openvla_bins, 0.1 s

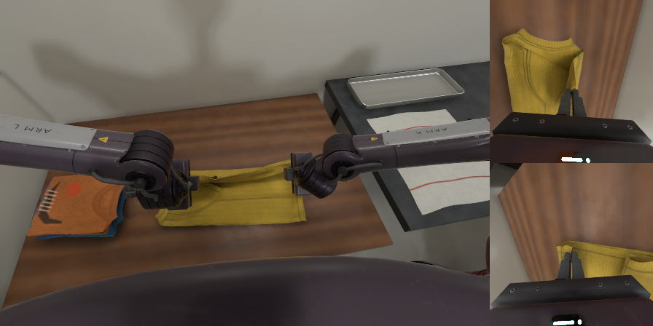R 149 22 683, -3 -6 100, 6 100 6, 3. L -155 49 601, -3 1 100, -5 -100 0, 4. Base. Camera 631, 0 -53 -85

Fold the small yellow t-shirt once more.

128 130 128 131 128 128 13 129 135 131 130 128 128 14 128 128 128
